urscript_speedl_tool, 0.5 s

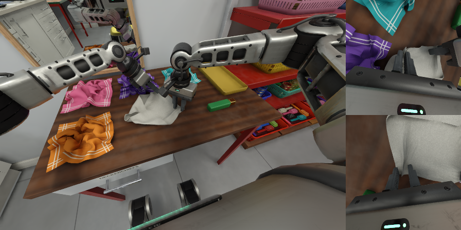R 26 357 343, 0 100 1, -89 0 47, 24. L -75 325 420, 54 82 18, 51 -15 -85, 6. Base. Head -17 50. Camera 1100, 0 77 64, 100 0 0

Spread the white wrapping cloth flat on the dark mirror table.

speedl(in_tool([0.000, 0.005, 0.000, 0.00, 0.00, 0.00]), a=5) # right
rq_move(223) # right
speedl(in_tool([0.000, 0.000, 0.000, 0.00, 0.00, 0.00]), a=5) # left
rq_move(239) # left
set_base([0.000, 0.000, 0.000])
set_head([0.00, 0.00])
